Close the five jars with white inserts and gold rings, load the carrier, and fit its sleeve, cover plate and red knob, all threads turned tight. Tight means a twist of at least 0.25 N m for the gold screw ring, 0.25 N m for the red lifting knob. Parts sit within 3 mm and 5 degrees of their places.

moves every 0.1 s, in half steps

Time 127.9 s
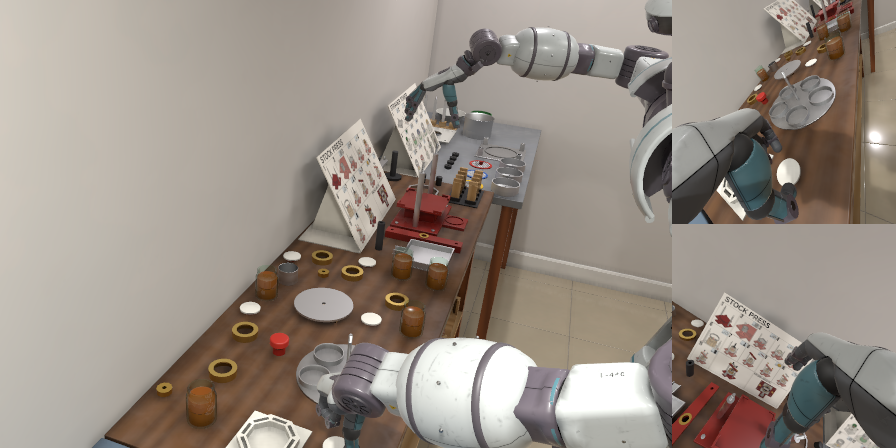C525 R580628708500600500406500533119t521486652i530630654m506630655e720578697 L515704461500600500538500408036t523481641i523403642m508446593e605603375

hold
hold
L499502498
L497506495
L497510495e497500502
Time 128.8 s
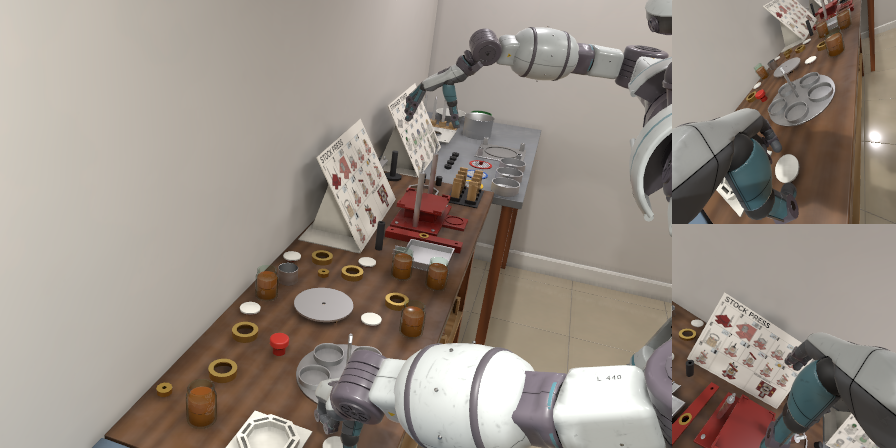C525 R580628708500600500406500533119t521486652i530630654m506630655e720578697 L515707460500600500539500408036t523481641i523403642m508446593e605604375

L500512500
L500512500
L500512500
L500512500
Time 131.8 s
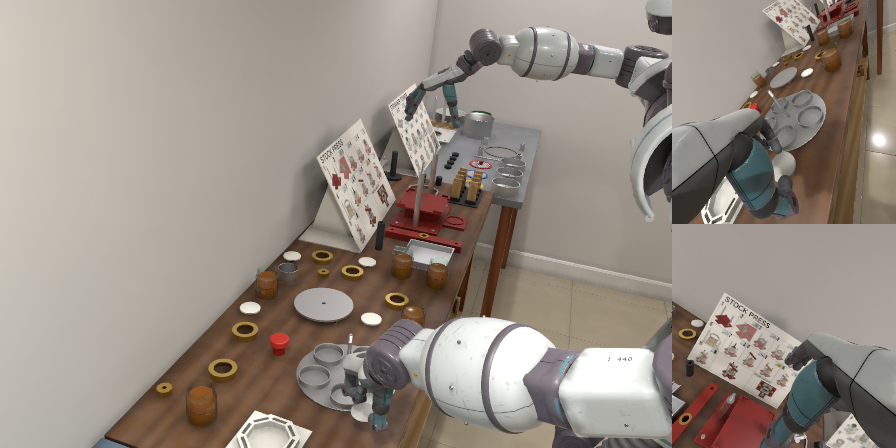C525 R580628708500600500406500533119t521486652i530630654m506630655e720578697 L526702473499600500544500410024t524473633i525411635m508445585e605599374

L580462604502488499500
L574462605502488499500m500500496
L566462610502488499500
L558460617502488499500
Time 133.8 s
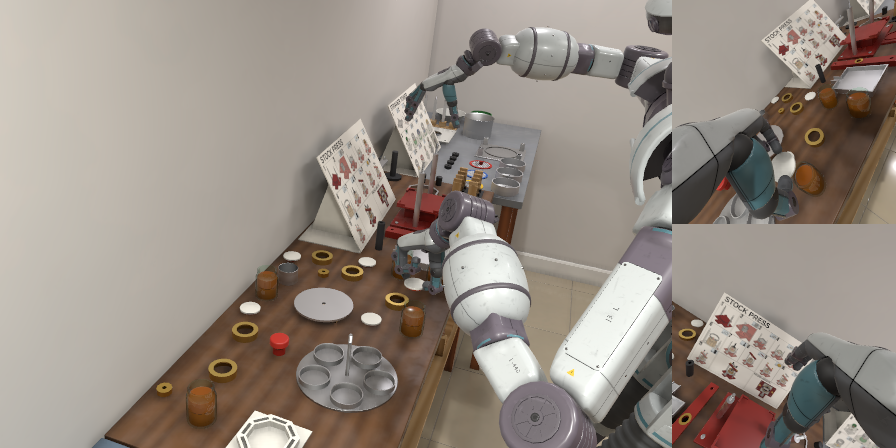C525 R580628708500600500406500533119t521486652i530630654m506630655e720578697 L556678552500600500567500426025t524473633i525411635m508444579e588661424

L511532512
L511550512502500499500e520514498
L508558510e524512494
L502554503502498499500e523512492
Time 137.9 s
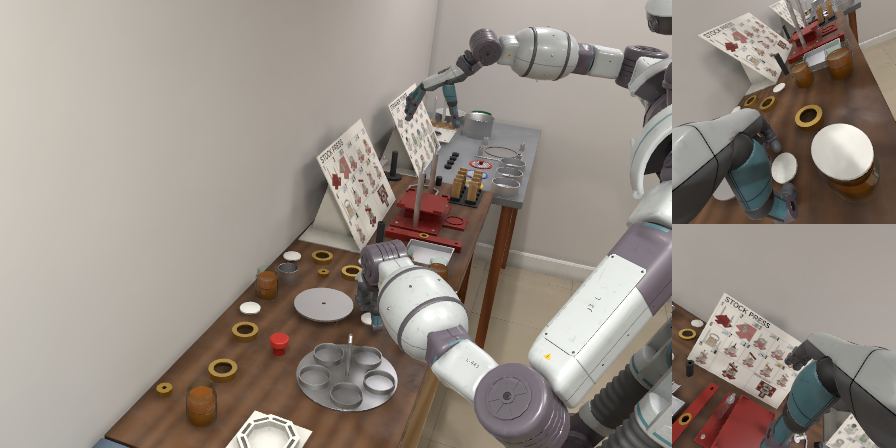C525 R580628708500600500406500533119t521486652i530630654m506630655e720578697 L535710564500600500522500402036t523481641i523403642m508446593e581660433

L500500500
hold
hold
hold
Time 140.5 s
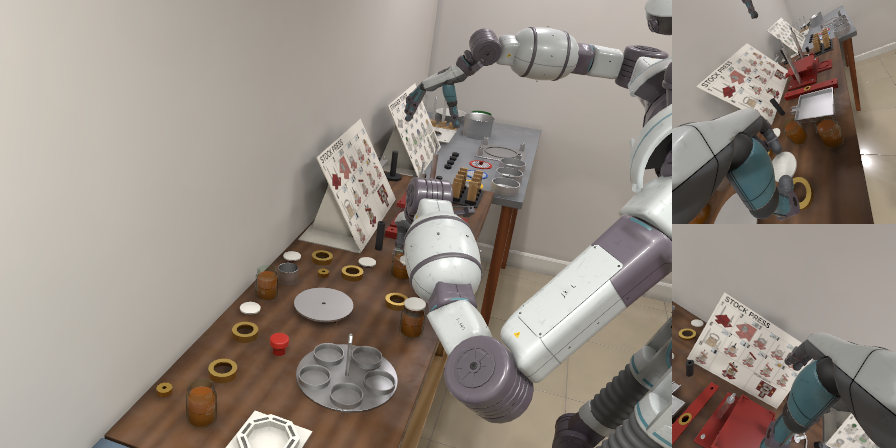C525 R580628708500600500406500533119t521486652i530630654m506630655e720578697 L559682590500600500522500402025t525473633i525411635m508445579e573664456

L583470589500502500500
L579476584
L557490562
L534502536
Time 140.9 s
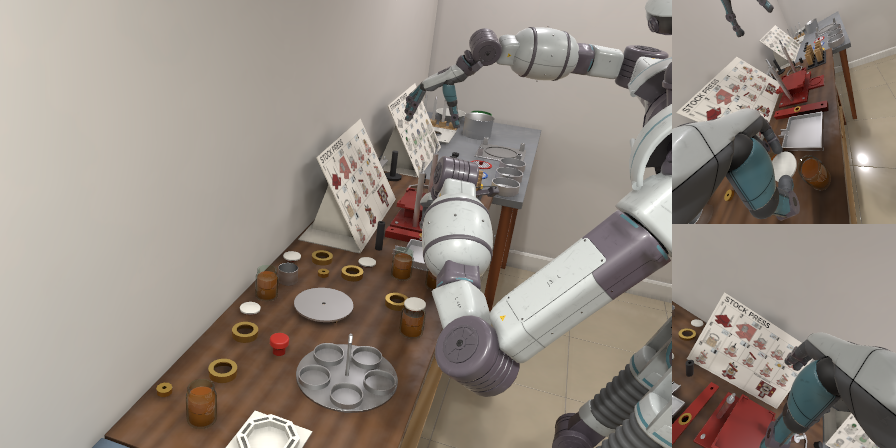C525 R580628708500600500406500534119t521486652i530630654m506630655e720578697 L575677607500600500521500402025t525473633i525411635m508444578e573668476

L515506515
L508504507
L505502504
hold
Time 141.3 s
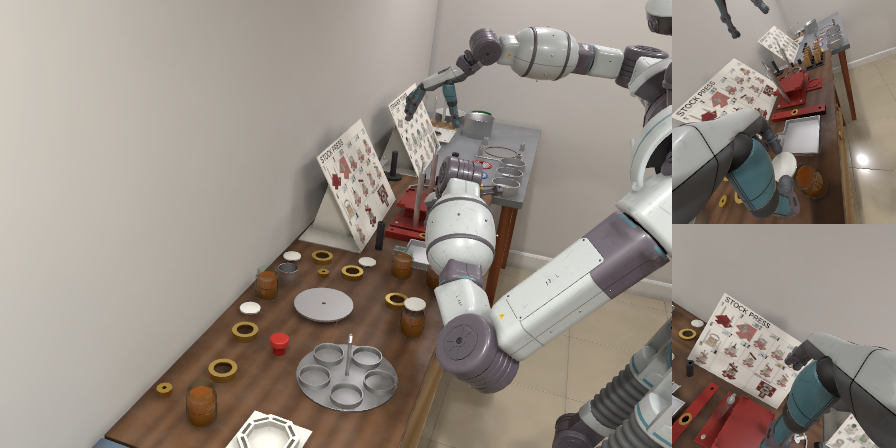C525 R580628708500600500406500533119t521486652i530630654m506630655e720578697 L577678609500600500521500402025t525473633i525411635m508444578e574669478

hold
hold
hold
L506516499503500496500
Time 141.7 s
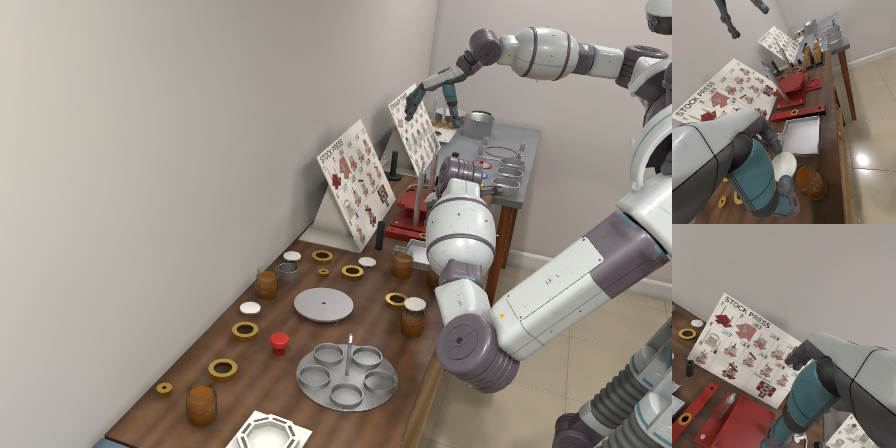C525 R580628708500600500406500533119t521486652i530630654m506630655e720578697 L577679609500600500521500402025t525473633i525411635m508444578e575669478

L513532499503500494500
L515552498502500492500
L509556500503500494500
L504554500
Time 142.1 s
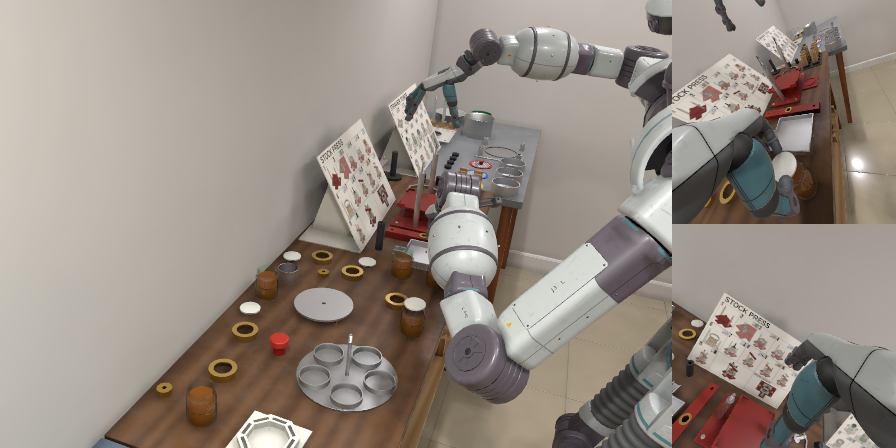C525 R580628708500600500406500533119t521486652i530630654m506630655e720578697 L580688609505600502521501402025t525473633i525411635m508444578e579672475

L502540499
L499522498
hold
hold
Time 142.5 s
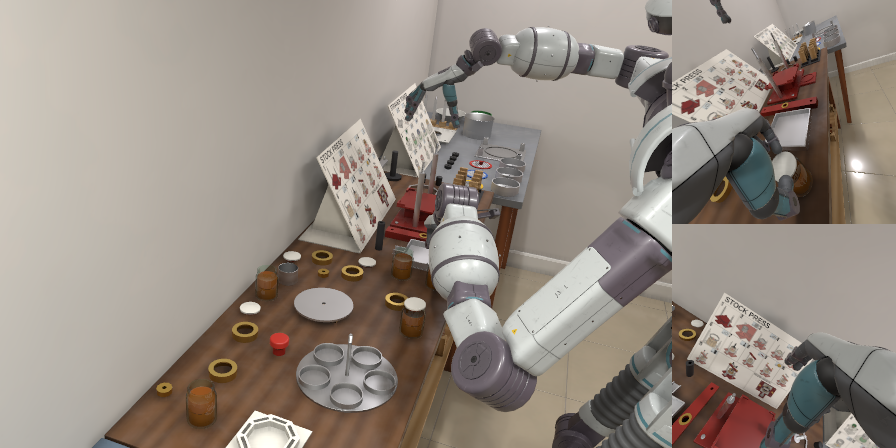C525 R580628708500600500406500533119t521486652i530630654m506630655e720578697 L580693609505600503521502402025t525473633i525411635m508444578e582674473

hold
L500504500t499496499i501505498
L498502501500498500500t500499500i500502500
L495478503500496500500t500501500i500499500
L486450508500488500500
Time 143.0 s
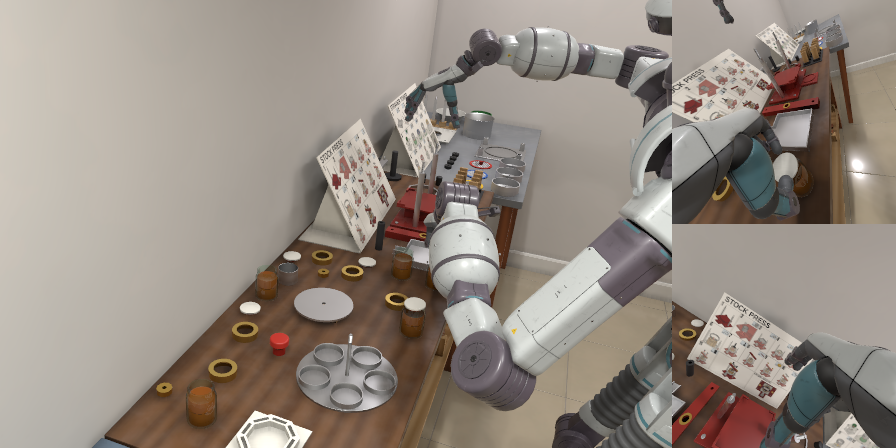C525 R580628708500600500406500533119t521486652i530630654m506630655e720578697 L580692609506600503523501403025t525473634i525411635m508444578e581674474

L460436522499462503500t500502500i500497500m500501502
L432446538497436504500t499505503i498495503m500501507
L417464548497422504500t497506506i498493507e507504592
L410482552497416504500m500500507e512502601
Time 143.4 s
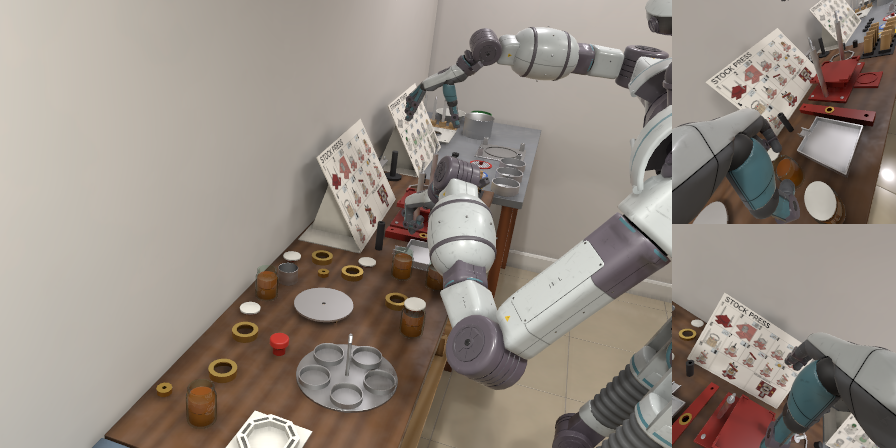C525 R580628708500600500406500533119t521486652i530630654m506630655e720578697 L567681616504600504558501418032t524478636i524406639m508445584e581674487

L409496550496414505500t498502504m500500507e519498608
L409506550495414503500t499501502m500500506e522492614
L409524550495414503500m500501505e523488615
L413546550494418506500e507474604
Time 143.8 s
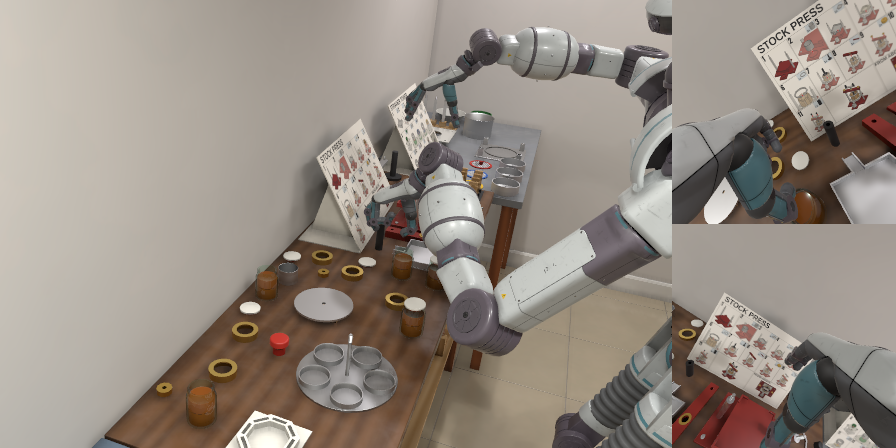C525 R580628708500600500406500534119t521486652i530630654m506630655e720578697 L546683627503600502596498473036t522480641i523403642m508446592e585673510

L429576541494432506500t501500500e476458568
L446592530496450505500e464456538
L467588511499472503500e473472513
L486564503501488502500e490492499
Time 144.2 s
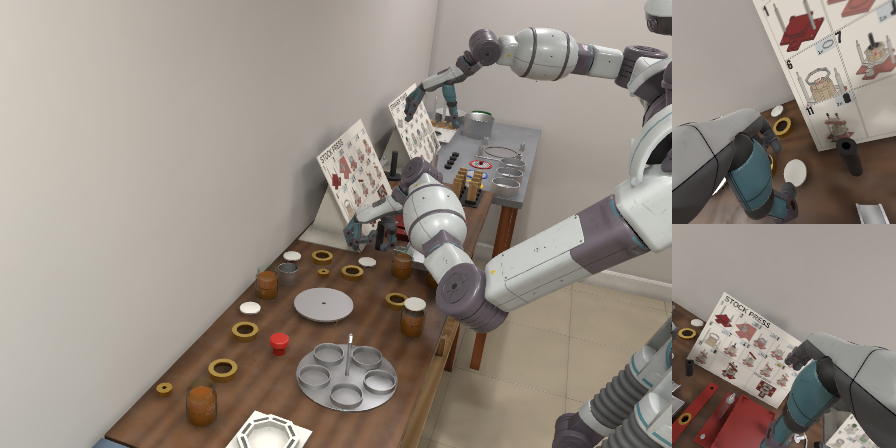C525 R580629708500600500406500533119t521486652i530630654m506630655e720579697 L536700632501600500600499504035t523480640i523403642m508446593e580665520

L496534500e500500496
L502522499e503506498
L501510502
hold
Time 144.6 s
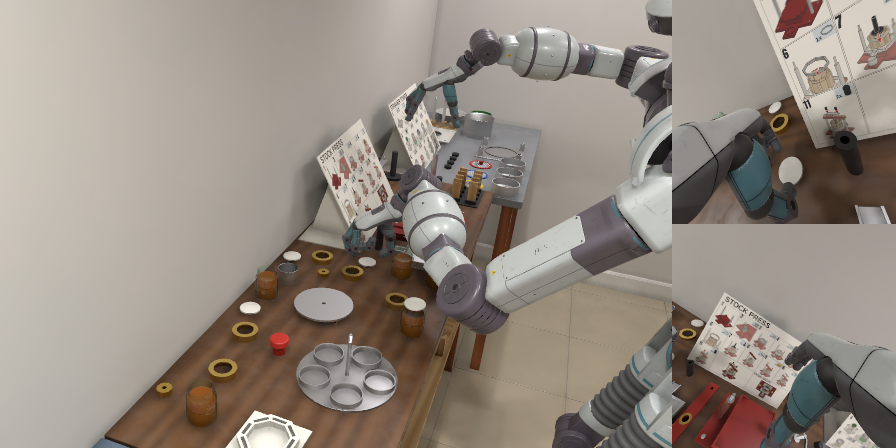C525 R580628708500600500406500534119t521486652i530630654m506630655e720579697 L536704632500600500600500504035t523480640i523403642m508446593e580666519

hold
hold
hold
hold
L498504501
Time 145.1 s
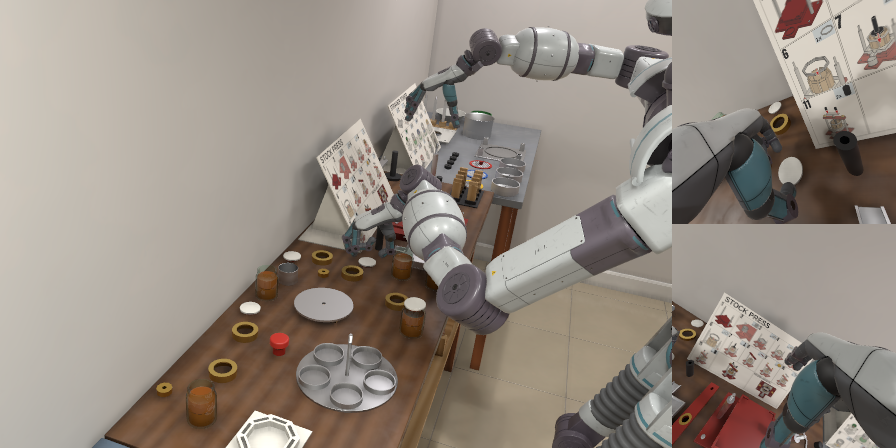C525 R580628708500600500406500533119t521486652i530630654m506630655e720578697 L536704632500600500600500504035t523480640i523403642m508446593e580666519

L499510503
L499512503
L501512502
L500510500
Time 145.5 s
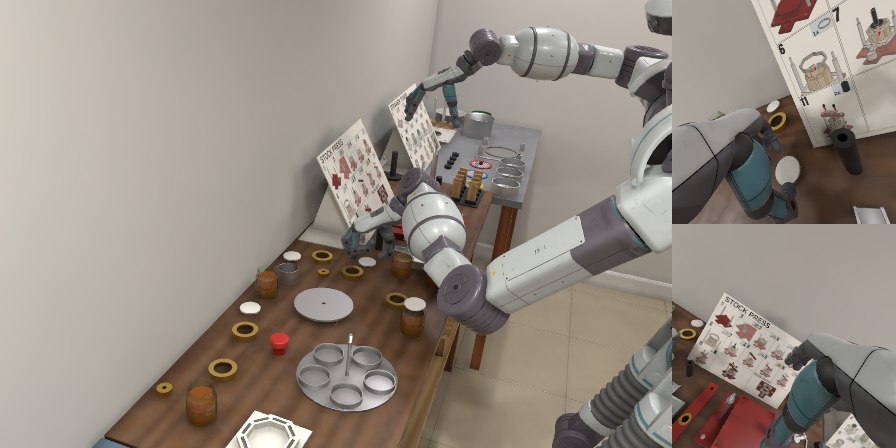C525 R580628708500600500406500533119t521486652i530630654m506630655e720578697 L536707633500600500600500504035t523480640i523403642m508446593e581666520

L500512500
L500510500
L500512500
L500512500
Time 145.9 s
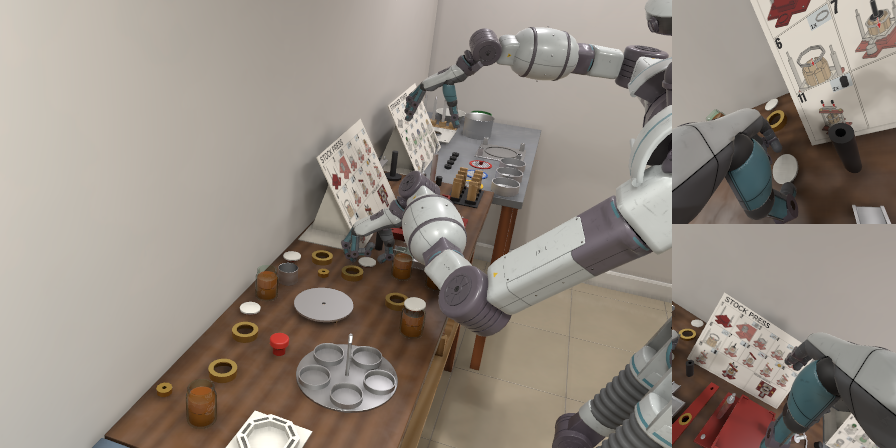C525 R580628708500600500406500533119t521486652i530630654m506630655e720578697 L536709632500600500600500504035t523480640i523403642m508446593e582667519

L500512500
L500512500
L500512500
L500500500
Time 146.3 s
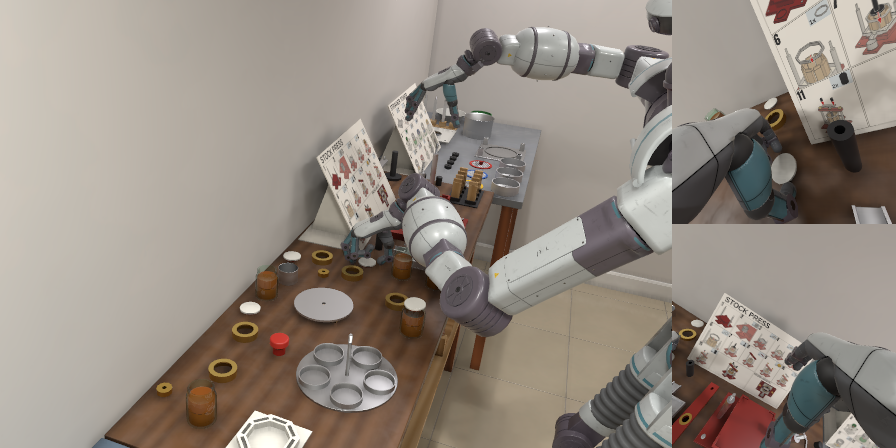C525 R580628708500600500406500533119t521486652i530630654m506630655e720578697 L536710633500600500600500504035t523480640i523403642m508446593e582667519

hold
L500500500i499500501
hold
hold
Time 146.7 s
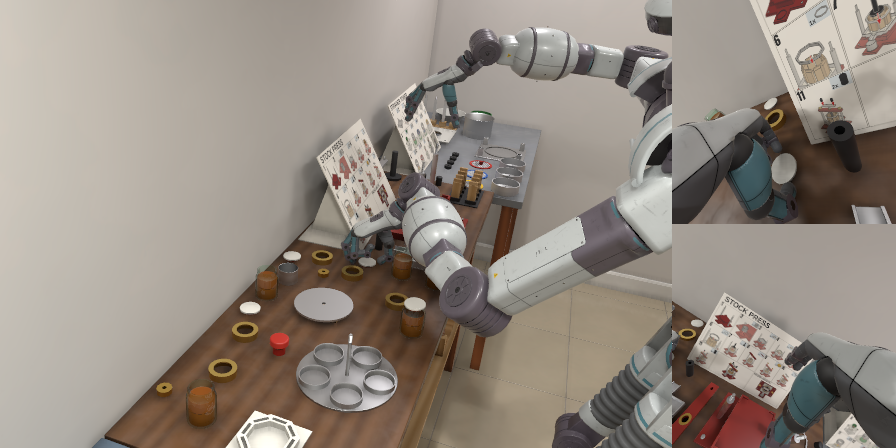C525 R580628708500600500406500533119t521486652i530630654m506630655e720579697 L536710633500600500600500504035t523480640i523403643m508446593e582667519

hold
L500504500t501498496i501502496
L500506500t502494493i502506493
Lt501491493i502509493
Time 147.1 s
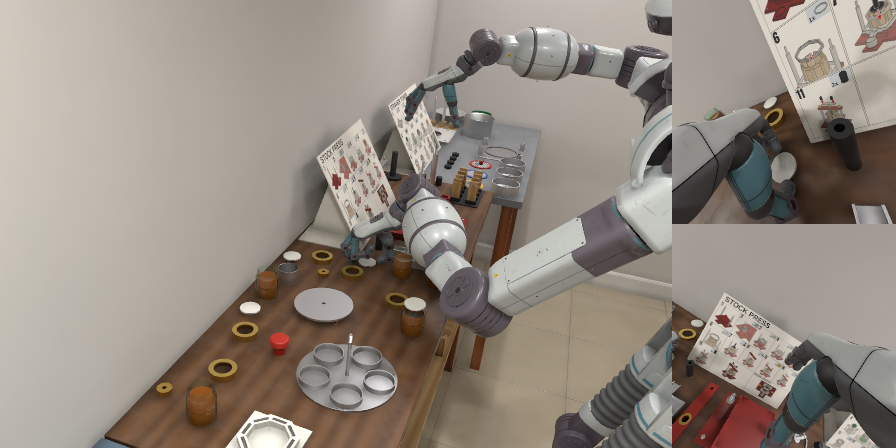C525 R580628708500600500406500533119t521486652i530630654m506630655e720579697 L536711632500600500600500504029t524476635i524408637m508446593e582667519

Lt501490496i502510496
Lt500502502i500499500
Lt500499499i500501499m500500498
Lm500501496
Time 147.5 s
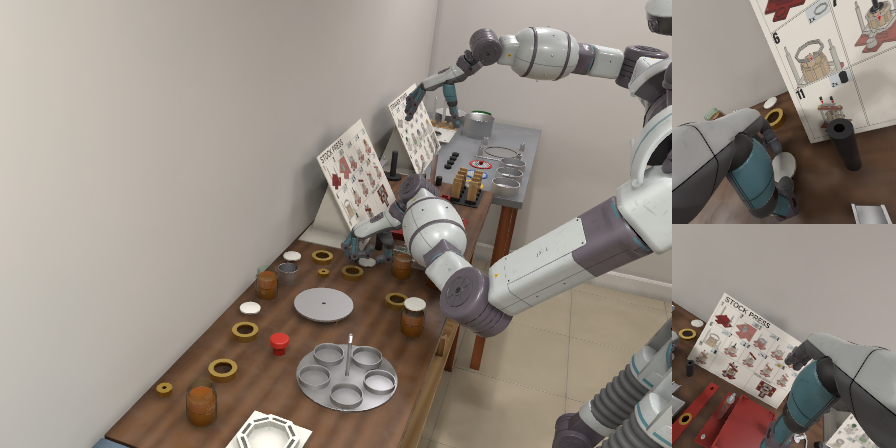C525 R580628708500600500406500533119t521486652i530630654m506630655e720578697 L536710632500600500600500504025t524473634i525411635m508446592e582667519

Lt500497497i500503498
Lt501495499i501505499m500500496
L500496500i501506499m500500496
L500472500t501494499m500500496
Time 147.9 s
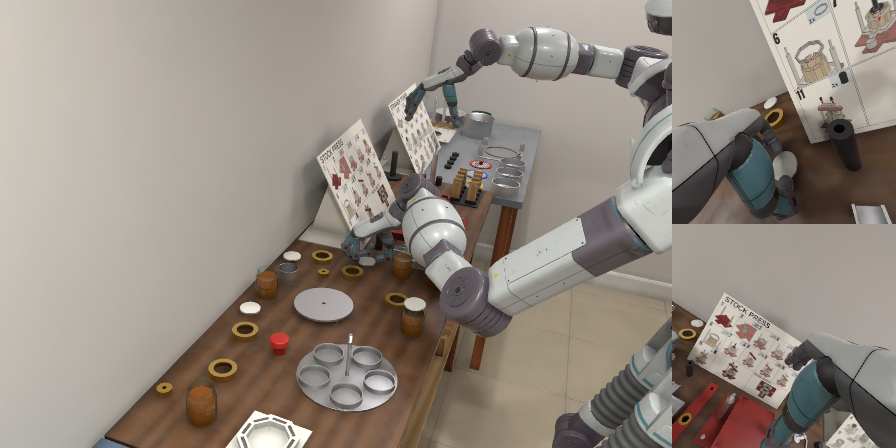C525 R580628708500600500406500533119t521486652i530630654m506630655e720578697 L536710632500600500600500504024t524473634i525412635m508446586e582667519

L503440498500504500500m500500496
L515408490500520500500m500500496e470482478
L530392479500538500500t500495499m500500496e456480454
L544398464500558500500m500499497e450484427
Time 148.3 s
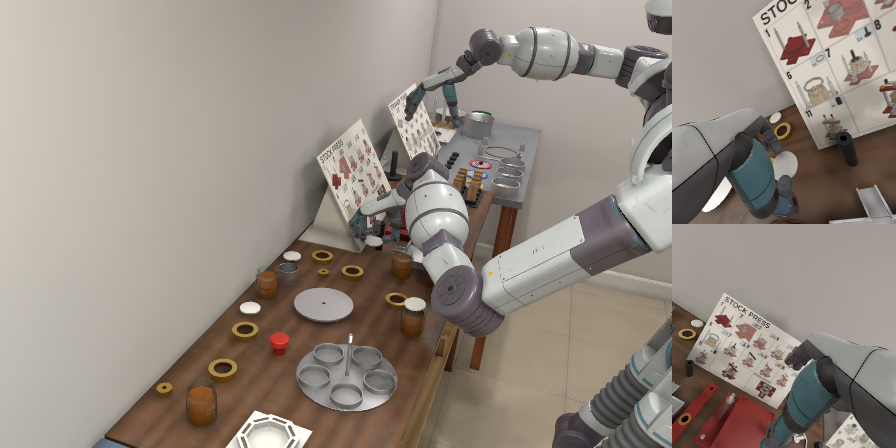C525 R580628708500600500406500533119t521486652i530630654m506630655e720578697 L540691630499600501599501486023t524473634i525412635m508446581e577664515

L559416454499574498500t500494498i501506498e450486406
L566434450499582498500m500498498e453484398
L563448453499580498500e459480406
L547476465500560496500e475486429
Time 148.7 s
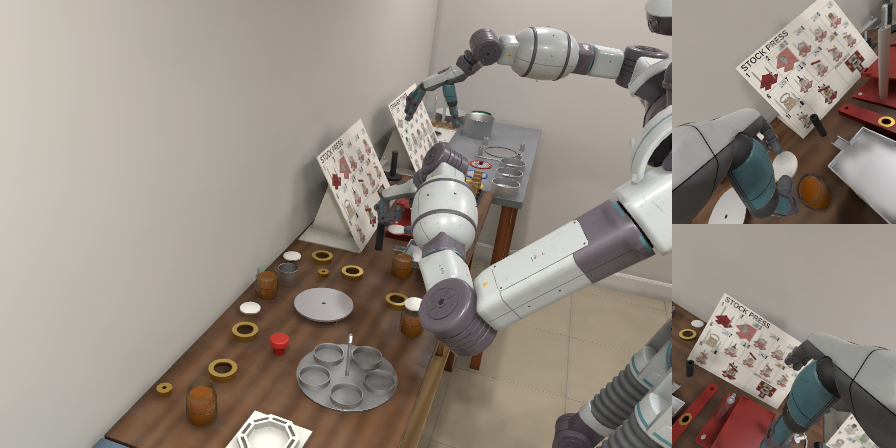C525 R580628708500600500406500533119t521486652i530630654m506630655e720578697 L553678620498600500577501436024t524473634i525412635m508444579e568661495

L528494480500538496500
L513504491501520497500
L507504496501510497500t500495498
L503502498t500497499i500504499
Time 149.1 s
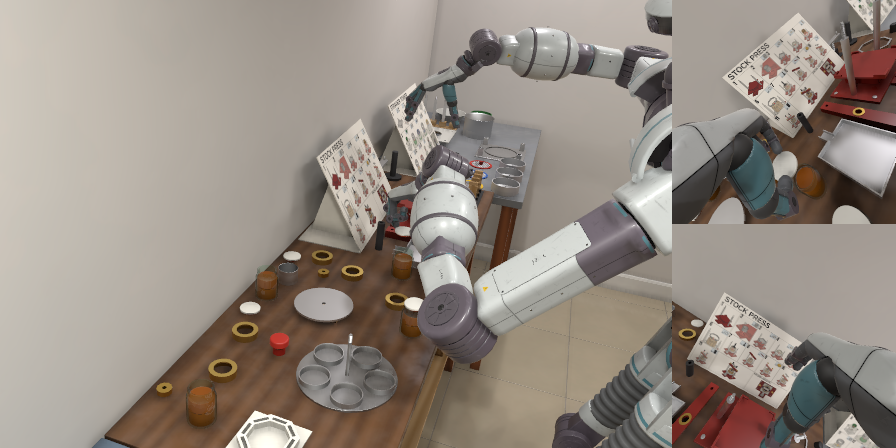C525 R580628708500600500406500533119t521486652i530630654m506630655e720579697 L556678618500600500567500426025t524473634i525412635m508444579e566660489

Li500503499m500500502
Lm500501503
Lm500501504
hold
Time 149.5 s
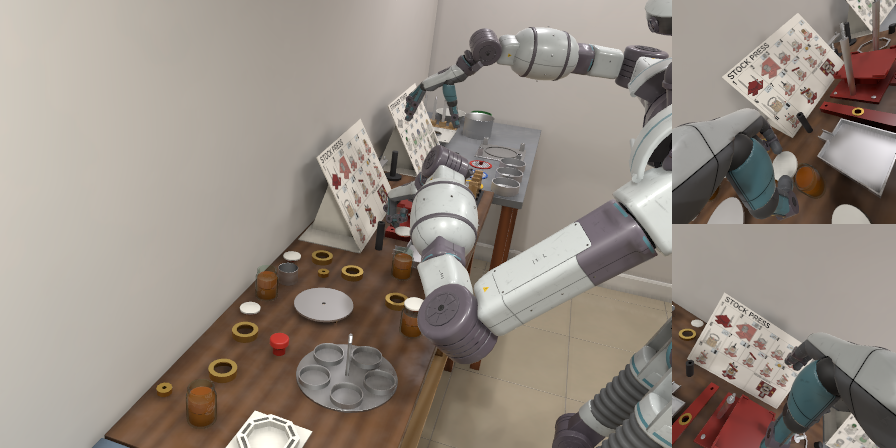C525 R580628708500600500406500533119t521486652i530630654m506630655e720578697 L556678618500600500568500426024t524473634i525412635m508445582e566660489

hold
L504516503498500501500
L509534504
L512550505
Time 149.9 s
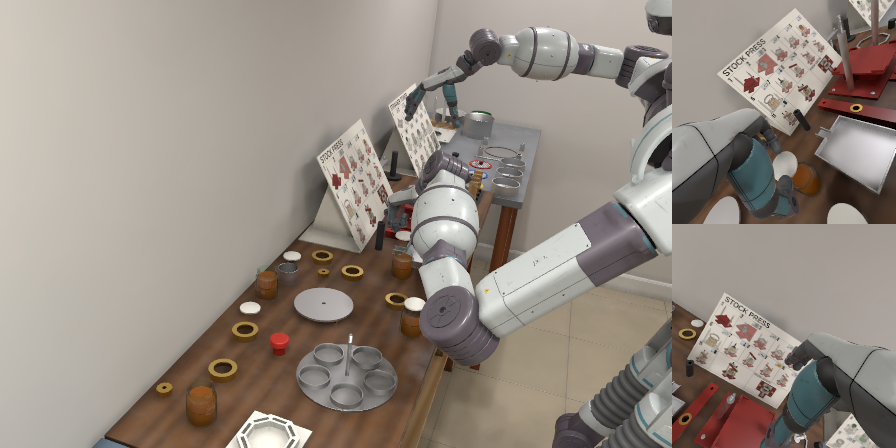C525 R580628708500600500406500533119t521486652i530630654m506630655e720578697 L557683619500600499568499426024t524473634i525412635m508445583e567661489

L507556505
L503552501
L502538499
L502520499
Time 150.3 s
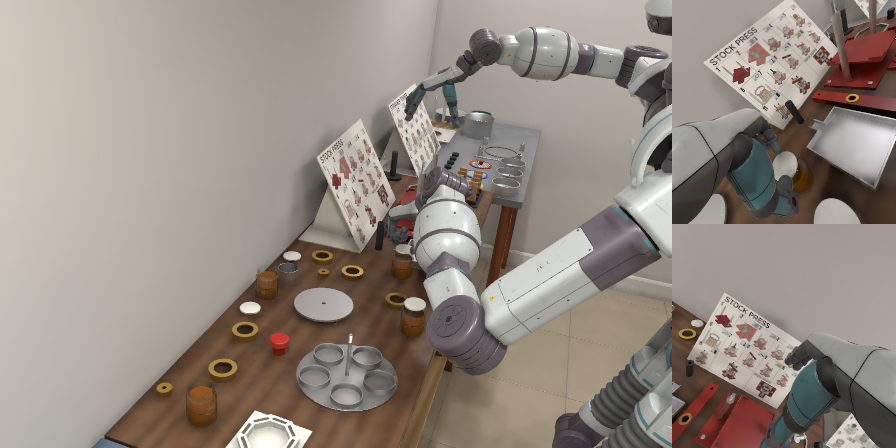C525 R580628708500600500406500533119t521486652i530630654m506630655e720578697 L558692619500600499567499426024t524473634i525412635m508445583e571665487

hold
hold
hold
L500502500t500499500i500502500
L499502498498502501500t500501500i500501500
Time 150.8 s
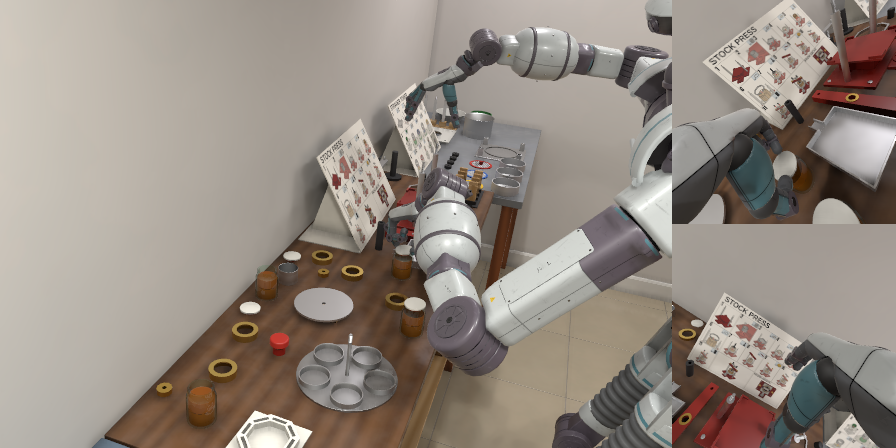C525 R580628708500600500406500533119t521486652i530630654m506630655e720578697 L558693619500600500568500426024t524473633i525411635m508445583e571666487

L496488497499510503500i500499500e483484494
L488472495497524504500
L467476491497548506500t500501500i500498500
L445494492494566510500t500504502i499496501m500500504
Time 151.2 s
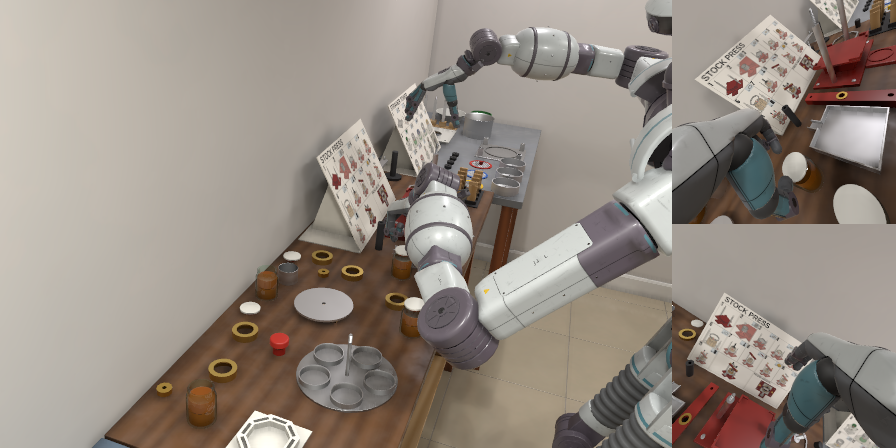C525 R580628708500600500406500533119t521486652i530630654m506630655e720578697 L554689618495600497548500412026t524474633i525410636m508445583e565660484

L411504504496564509500t496507508i498493507m500500507
L384504521498552505500t499506507m500500507
L369504531500540504500t497503505m500500505e455436522
L368504534500534504500m500500503
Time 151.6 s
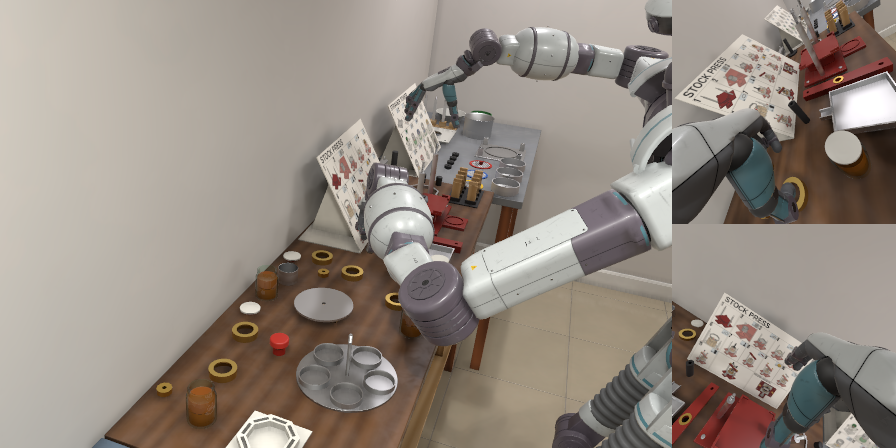C525 R580628708500600500406500533119t521486652i530630654m506630655e720578697 L530690622488599498514499401036t521480641i523403642m508446591e555647484

L369502536500530504500m500500502
L371504535502526503500t501500500
L372508537503524505500t502501500
L373514536503524505500
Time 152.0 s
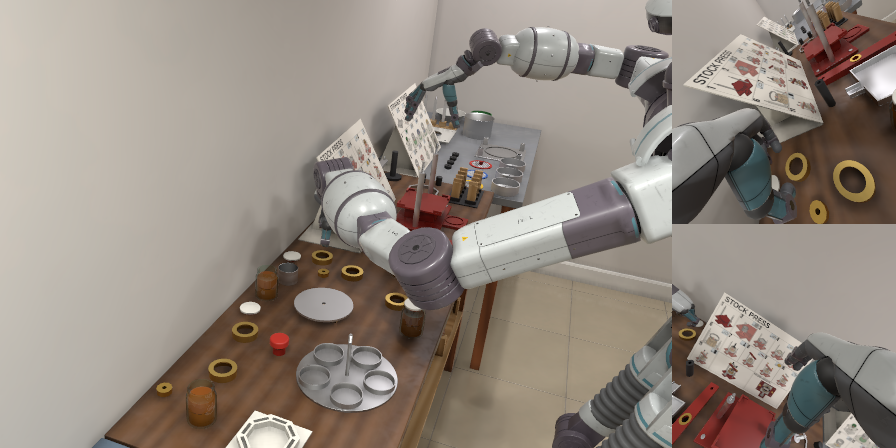C525 R580628708500600500406500534119t521486652i530630654m506630655e720578697 L503692629485599500495499400036t522481641i523403642m508446592e550637497

L388526532502522503500
L402536529502518503500
L428544522500512504500
L458546514500508504500
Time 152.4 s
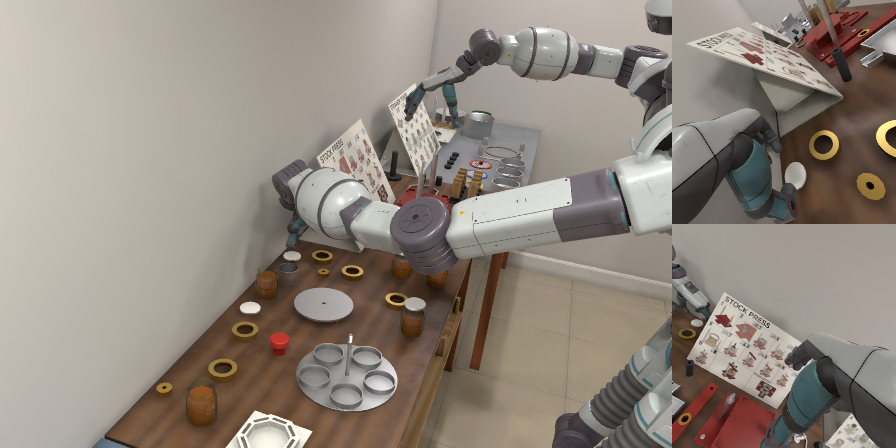C525 R580628708500600500406500534119t521486652i530630654m506630655e720578697 L485699634484599502483500401036t522481641i523403642m508446592e552631517

L482542505
L492528502
L496514500
L497506499501500502500
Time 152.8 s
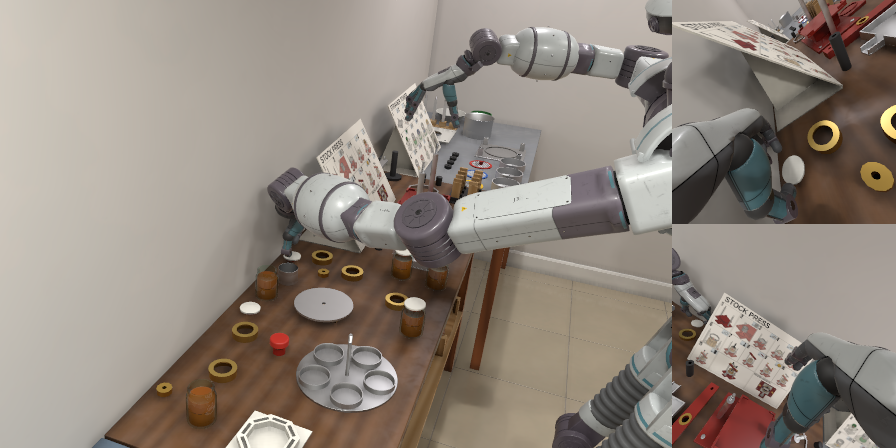C525 R580628708500600500406500533119t521486652i530630654m506630655e720578697 L483704635483599503482500402036t522481641i523403642m508446592e554631523

hold
hold
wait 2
L503502501
L503506501
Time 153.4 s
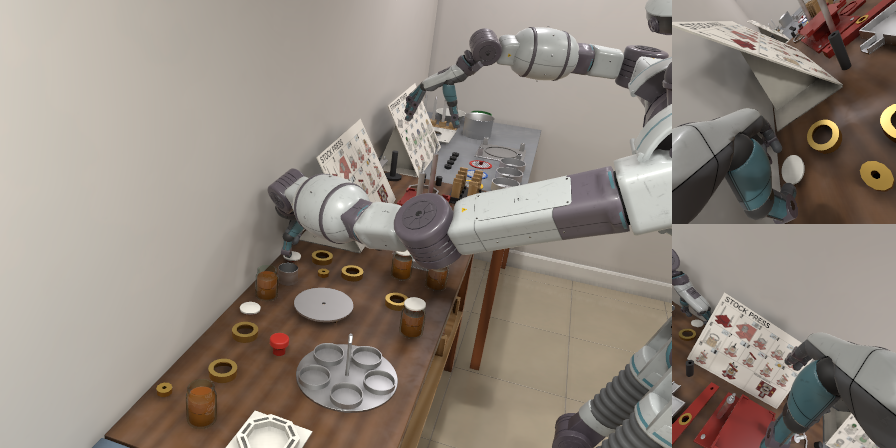C525 R580628708500600500406500533119t521486652i530630654m506630655e720578697 L483704635483598503482500402036t522481641i523403642m508446592e554631523

L503512501
L501512502
L501510502
L500510500
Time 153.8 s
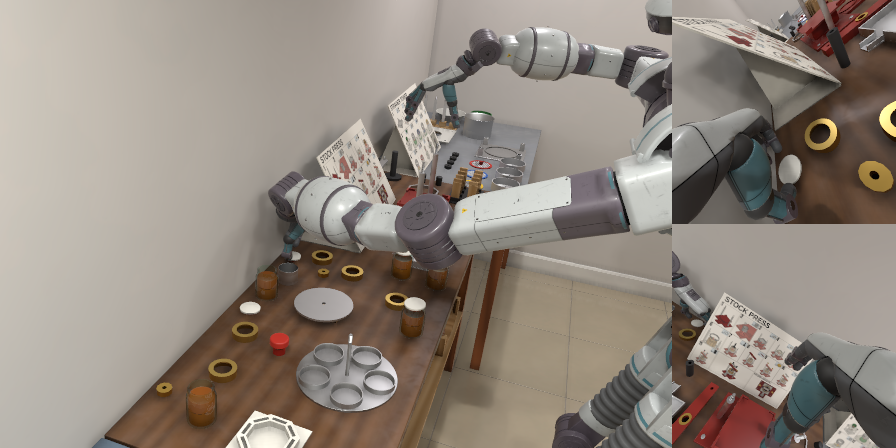C525 R580628708500600500406500533119t521486652i530630654m506630655e720578697 L483706635483598503482500402036t522481641i523403642m508446592e555632524

L500512500
L500510500
L501508502
L500510500
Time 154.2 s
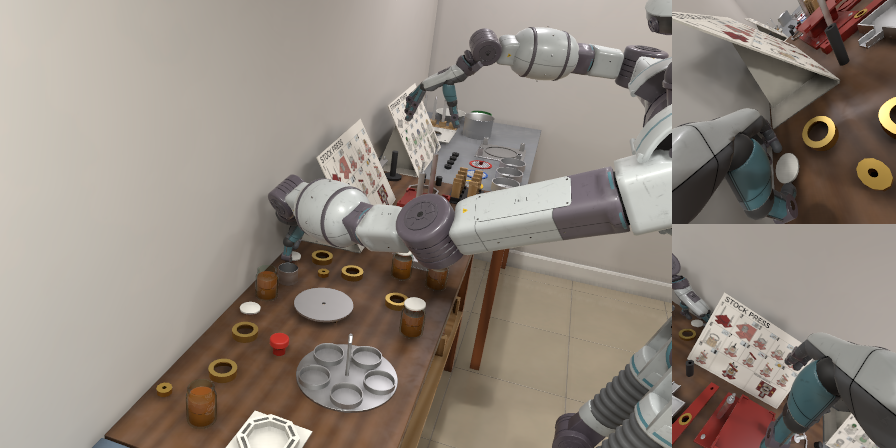C525 R580628708500600500406500533119t521486652i530630654m506630655e720578697 L483708635483598503482500402036t522481641i523403642m508446592e556632525

L500512500
L500510500
L500510500
L500500500
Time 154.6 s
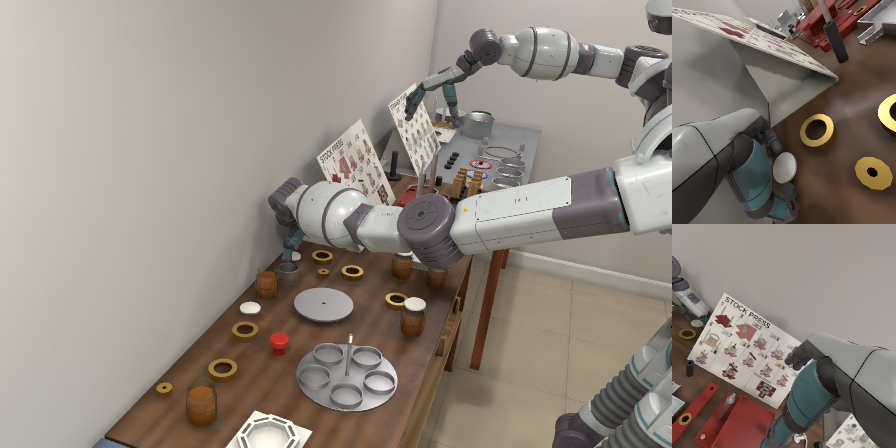C525 R580628708500600500406500533119t521486652i530630654m506630655e720578697 L483710635483598504482500402036t522481641i523404642m508446592e556632526

hold
Li500499500
hold
hold
hold
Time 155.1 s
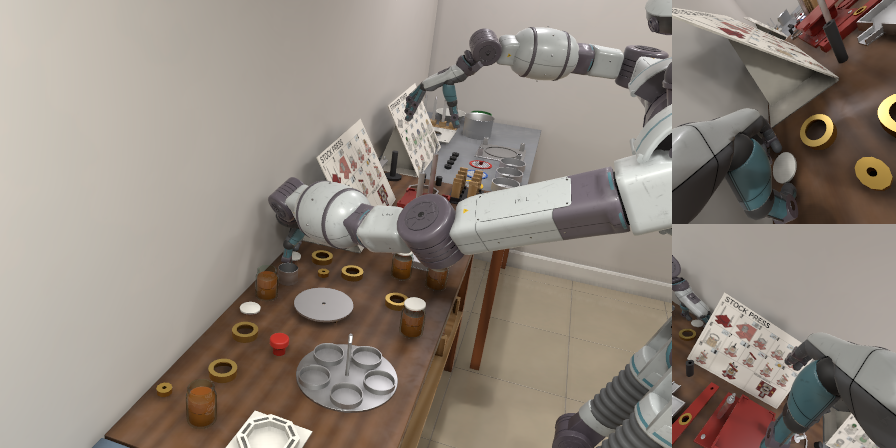C525 R580628708500600500406500533119t521486652i530630654m506630655e720578697 L483710635483598503482500402036t522481641i523403642m508446592e556633526

L500502500t501498497i501502497
L500504500t502495492i502505493
L500504500t502492493i502508494
Lt501490495i501509496
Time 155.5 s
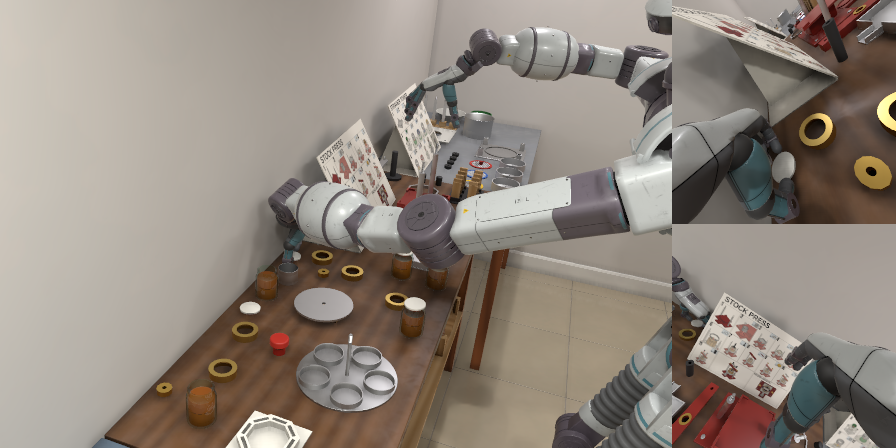C525 R580628708500600500406500533119t521486652i530630654m506630655e720578697 L483711635483598503482500402029t524476635i525408636m508446592e556633526

Lt500500502i500499500
Lt500499499i500501499m500500498
Lt500498498i500503498m500501496
Li501505498
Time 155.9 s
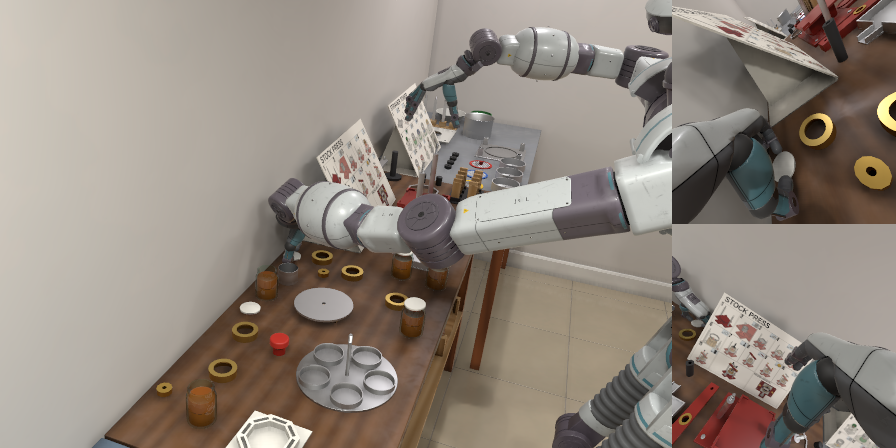C525 R580628708500600500406500533119t521486652i530630654m506630655e720578697 L483711635483598503482500402024t524473634i525411635m508446590e556633526

Lt501495498i501506499m500500496
L500496500t501494499m500500496
L499474498m500500496
L500446496i501506498m500500496
